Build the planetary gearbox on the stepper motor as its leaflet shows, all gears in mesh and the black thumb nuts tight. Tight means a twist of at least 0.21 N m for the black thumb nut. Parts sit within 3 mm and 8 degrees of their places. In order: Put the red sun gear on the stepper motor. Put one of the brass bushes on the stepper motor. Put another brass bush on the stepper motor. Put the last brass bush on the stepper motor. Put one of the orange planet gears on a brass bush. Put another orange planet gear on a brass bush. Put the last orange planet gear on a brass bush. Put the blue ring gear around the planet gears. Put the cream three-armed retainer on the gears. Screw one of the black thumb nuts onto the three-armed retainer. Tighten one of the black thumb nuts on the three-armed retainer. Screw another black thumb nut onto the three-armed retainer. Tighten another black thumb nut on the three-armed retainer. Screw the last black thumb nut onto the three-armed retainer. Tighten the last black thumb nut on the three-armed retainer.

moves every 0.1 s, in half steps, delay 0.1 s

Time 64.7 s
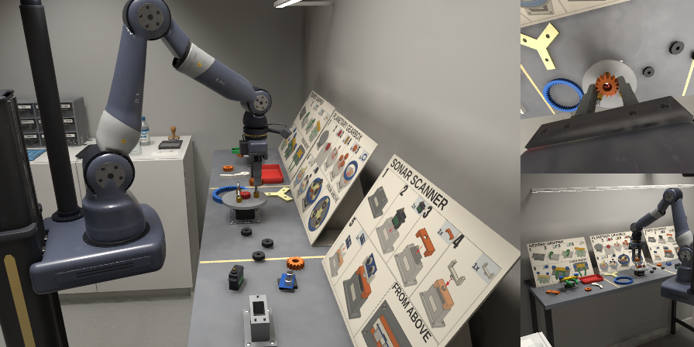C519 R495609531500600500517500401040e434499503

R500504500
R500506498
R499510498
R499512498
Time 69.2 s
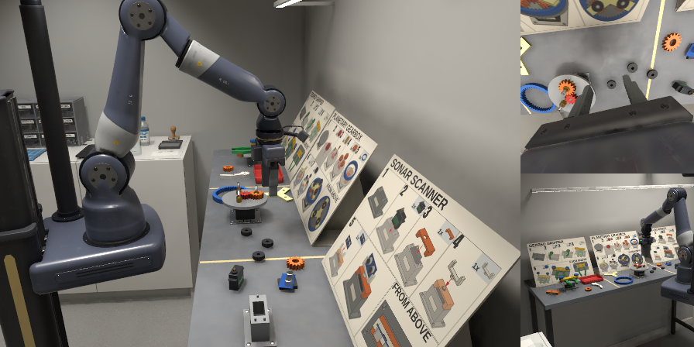C519 R506605499500600500528500404057e437499492

R535514397500490500500
R534522401498488500500
R532536407498488500500
R531550413498490500500
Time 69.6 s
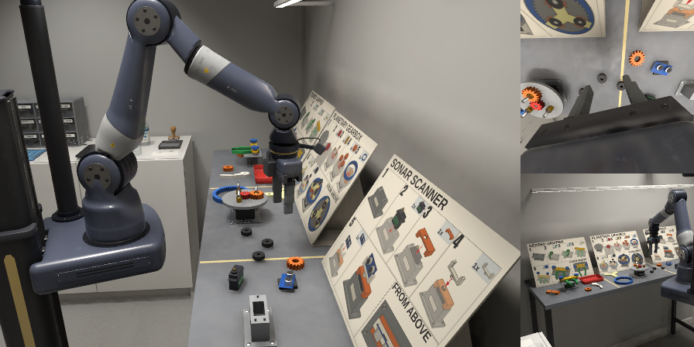C519 R512608480500600501535501406057e443502487

R525568428498490500500
R517580449499490498500
R509572473
R502554490500498500500
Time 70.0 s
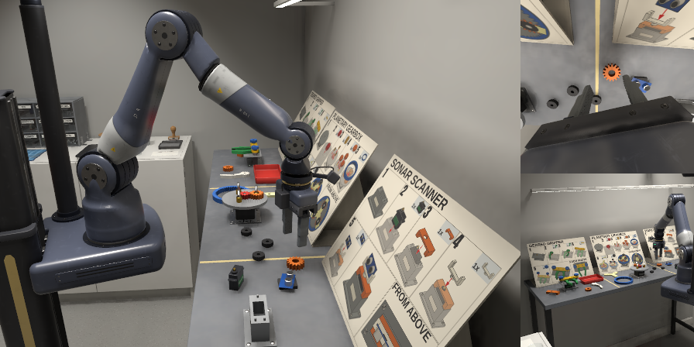C519 R518624463500600500542500409057e457511478

R498530500
R498514501
R498506501
hold
